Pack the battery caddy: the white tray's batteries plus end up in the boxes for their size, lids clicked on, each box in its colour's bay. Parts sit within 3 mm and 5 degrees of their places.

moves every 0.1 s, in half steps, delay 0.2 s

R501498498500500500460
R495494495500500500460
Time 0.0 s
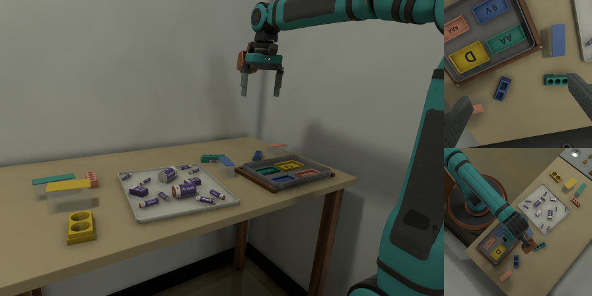C518 R532528487500600500407500462110

R486490493500500500460
R465490483498504500464
R441498475496510499500
R413512463491518496500
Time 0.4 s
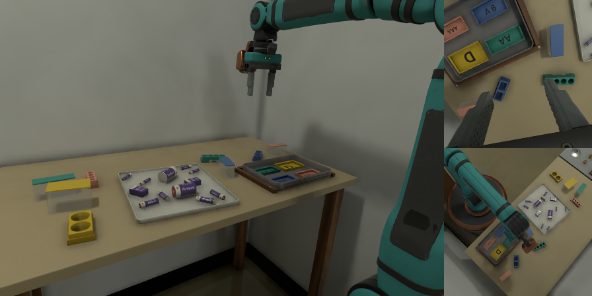C518 R530527486500600500407500462049

R391526453487528495500
R379538448483534496500
R375546447481538496500
R374554445479538499500
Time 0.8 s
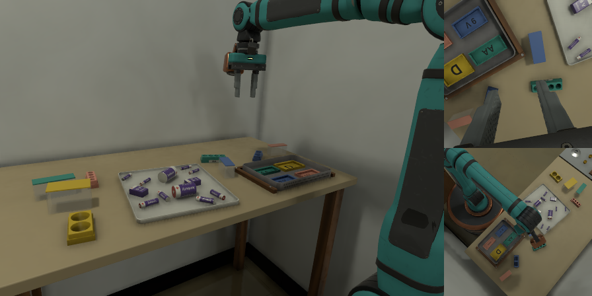C518 R516530481502600495404500473042

R375560447479538499500
R377568446480538501500
R382572449478540501500
R386580450478540503500
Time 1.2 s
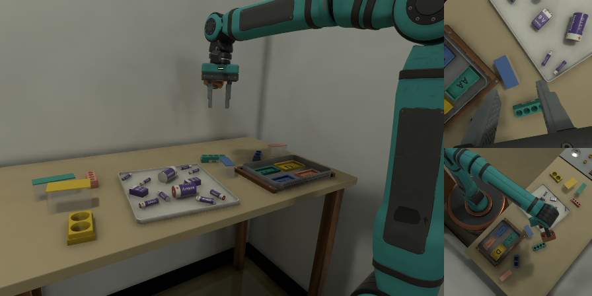C518 R495539472502599483400501494042

R391588453478540503500
R400598458479540505500
R411606463479540507500
R429606469483534506500
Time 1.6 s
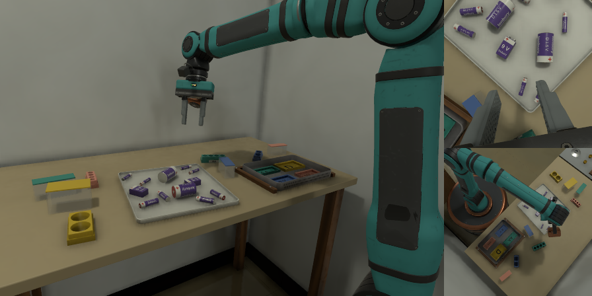C518 R476552464496596472401501516042

R450598479487526505500
R470582486493518504500
R486560493
R495538495499506502500
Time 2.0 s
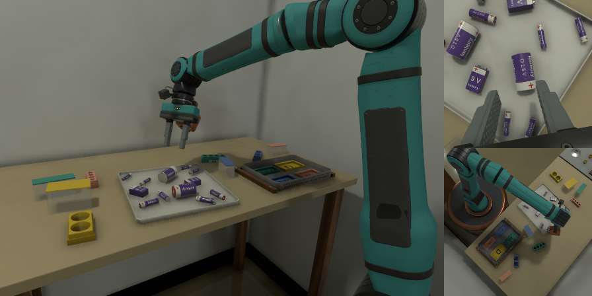C518 R465570459488593464406501533042

hold
hold
hold
hold
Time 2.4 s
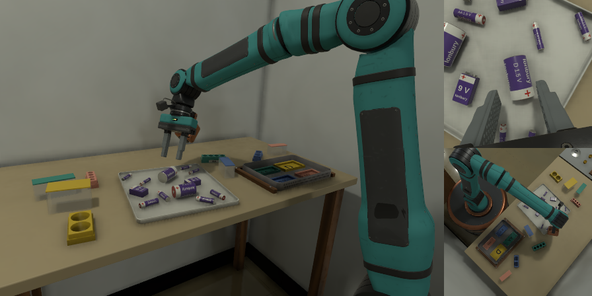C518 R463576459486592464407500536042

hold
hold
R504494499
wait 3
R502498500
R502506500
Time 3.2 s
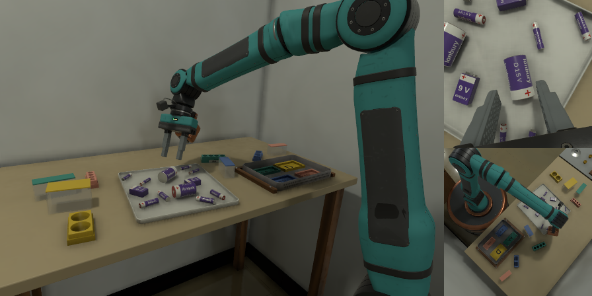C518 R464576459486592464407500537042

R502516501
R502528501500498502500
R502536501
R502540500
R502540500
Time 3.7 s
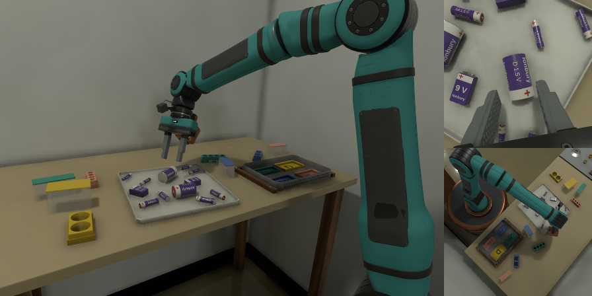C518 R464578459486592464407500536042

R502534500
R502528500
R502520500
R502512500
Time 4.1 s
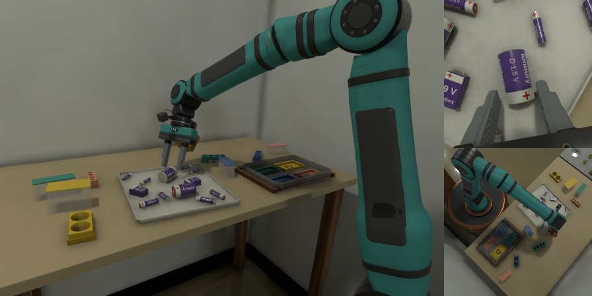C518 R464586459486592464407500536042

hold
hold
R502498500500500500479
hold
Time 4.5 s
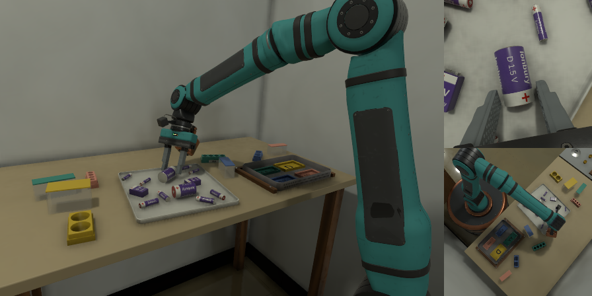C518 R463588459486592464407500536042

hold
hold
hold
hold
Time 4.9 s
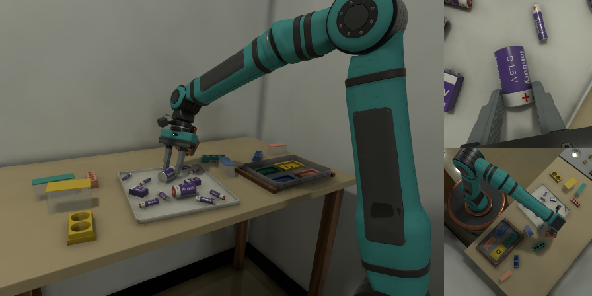C518 R463588459486592464407500536033

R501486498
R501472496
R495452481506500499500
R489440461513500495500
R480440441524500490500
R474448430536498486500
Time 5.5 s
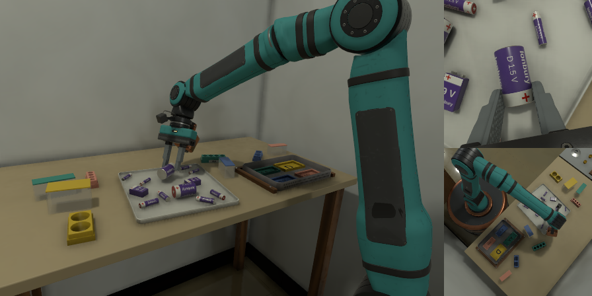C518 R463584458486593465407500536033

R472458422542498484500
R469466419545498483500
R469470419546498485500
R468476417546498485500
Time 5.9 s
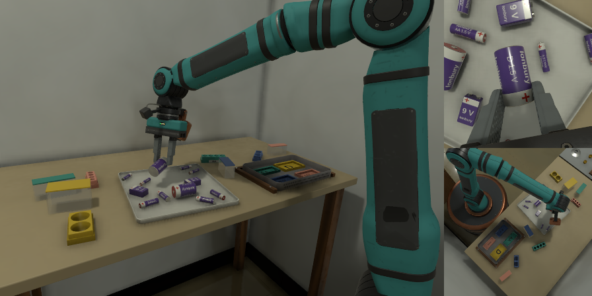C518 R458576445496599487406500535033

R468478417546498485500
R468480417545500483500
R468482415547500483500
R468484415547500483500
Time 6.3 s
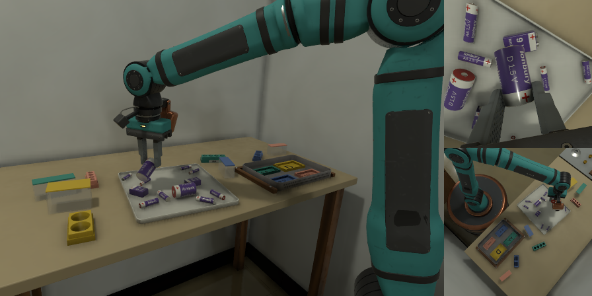C518 R453573433504599511406500534033

R470486415547498483500
R470486417545498483500
R468488417545498483500
R468490415545498483500
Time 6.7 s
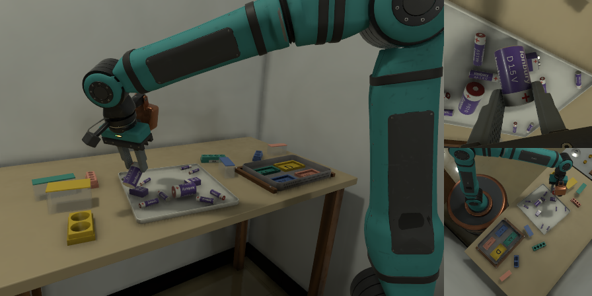C518 R448571420513592537406500534033

R468492415547498483500
R470494415548500485500
R470496415548500485500
R468498415548500485500
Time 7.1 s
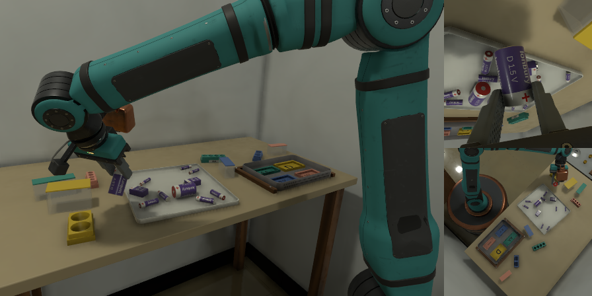C518 R442570404522575562406500533033

R468498417547498483500
R468502417545498483500
R471504418540498487500
R472508424532500488500
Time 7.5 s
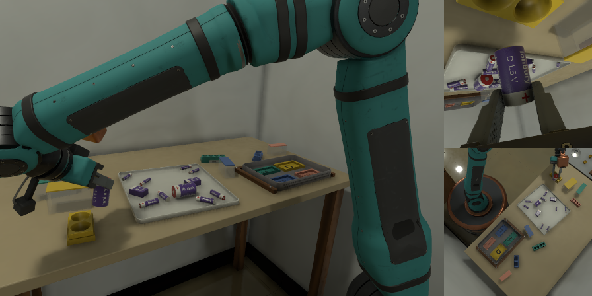C518 R436570391527554580405500532033

R480512439521500493500
R486516458
R495512477
R500504490502500500500
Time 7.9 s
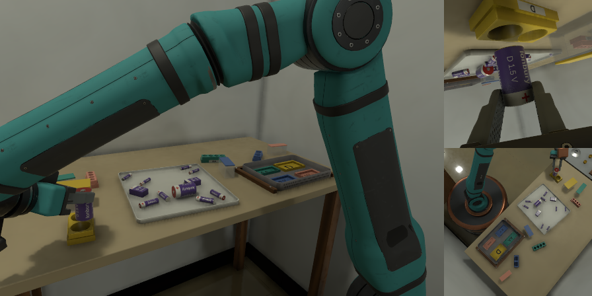C518 R432572380529540587405500532033

R501500496
hold
hold
hold
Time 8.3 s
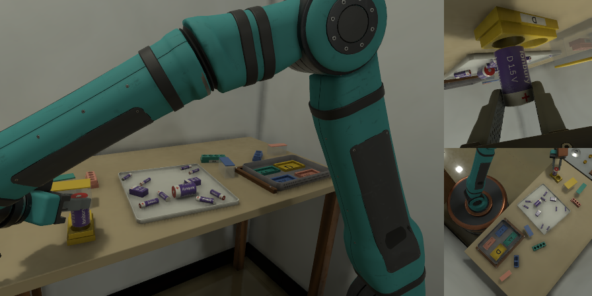C518 R432573379529540587405500532033

R502502500
R500508500
R500514500
R500518500
R501520498
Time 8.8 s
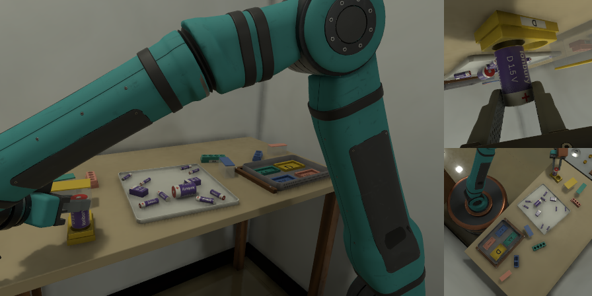C518 R432574379529539587405500532033

R501520498
R503518497
R504512499
hold
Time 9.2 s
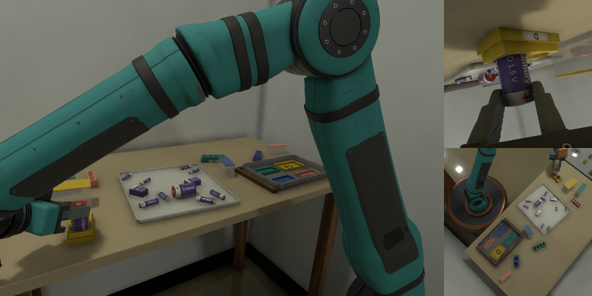C518 R432578379529539587405500532033

R502500500
hold
hold
R502498500500502500510
R502498500500502500505
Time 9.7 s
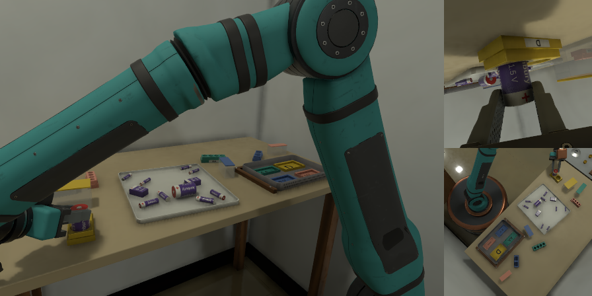C518 R432580379529539587405500532033

hold
hold
R504490499
R504480499
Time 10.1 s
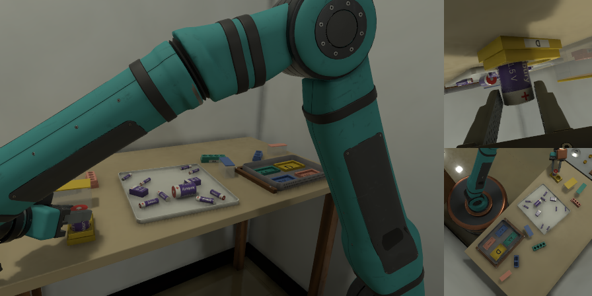C518 R432580379530539587405500532038

R507462504
R515444513499502502500
R535440535497510503500
R560448562495524503500
